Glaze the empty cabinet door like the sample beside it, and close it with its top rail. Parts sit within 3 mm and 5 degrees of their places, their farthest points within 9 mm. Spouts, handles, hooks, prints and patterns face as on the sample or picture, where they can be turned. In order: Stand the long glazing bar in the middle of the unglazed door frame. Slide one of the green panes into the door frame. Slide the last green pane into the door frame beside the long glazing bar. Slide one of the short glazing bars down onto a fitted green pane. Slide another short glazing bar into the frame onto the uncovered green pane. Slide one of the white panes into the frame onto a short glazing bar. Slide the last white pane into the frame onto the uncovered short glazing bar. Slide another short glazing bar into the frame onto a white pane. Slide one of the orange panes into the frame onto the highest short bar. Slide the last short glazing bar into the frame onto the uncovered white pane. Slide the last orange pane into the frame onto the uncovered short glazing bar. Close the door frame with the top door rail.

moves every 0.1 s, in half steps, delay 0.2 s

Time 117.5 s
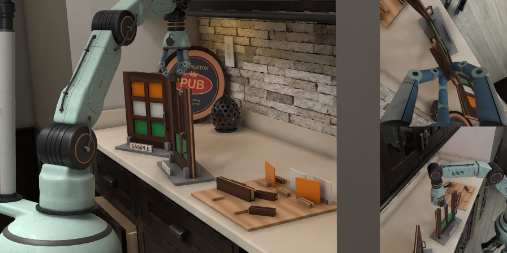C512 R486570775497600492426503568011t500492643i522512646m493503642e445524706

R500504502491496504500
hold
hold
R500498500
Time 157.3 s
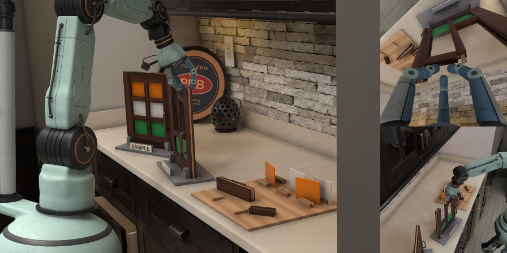C512 R493576750537593503551477583019t500482646i515509646m485509646e426506673

R499500496495468485500
R499500498497474487500
hold
R500500500
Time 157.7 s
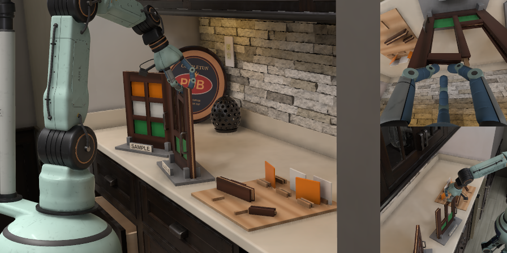C512 R493576749547588510527475593019t500482647i515509646m485509646e423504668

hold
hold
hold
hold
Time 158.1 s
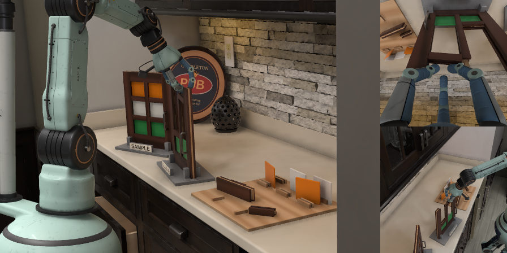C512 R492576749549587512521475594019t500482646i515509646m485509646e422504666

hold
R501502502
R501506504
R499514504
R500520502
R500524500
R500524500i504499501
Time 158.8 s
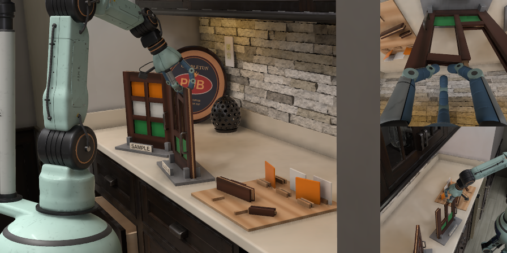C512 R492577750549587512521475594018t500482646i514509646m485509646e423504667

R500516500i504499502
Ri505498502
hold
Ri506498502
